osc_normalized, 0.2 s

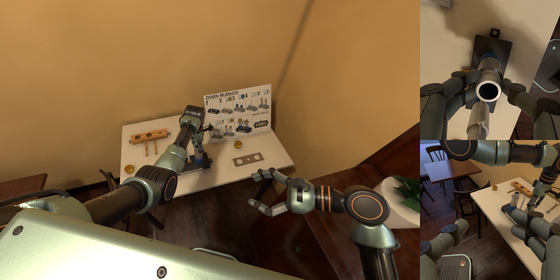R 333 -75 401, 12 88 -46, 99 -7 11, 56, tips 0 -37 146, 12 36 146, -12 35 147. L 590 180 167, 1 0 -100, -81 -59 -1, 23, tips 0 20 145, 12 -19 146, -12 -20 146. Base. Head 12 53. Camera 126 15 884, 59 13 -80, 22 -98 0

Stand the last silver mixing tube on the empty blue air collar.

[0.000, 0.000, 0.000, 0.000, 0.000, 0.000, 0.11, 0.000, 0.000, 0.000, 0.000, 0.000, 0.000, 0.000, 0.000, 0.000, 0.000, 0.000, -0.006, 0.000, 0.000, 0.000, 0.67, 0.000, 0.096, 0.034, 0.000, -0.071, 0.022, 0.000, -0.089, 0.030, 0.000, 0.000, 0.000, 0.000, 0.000]
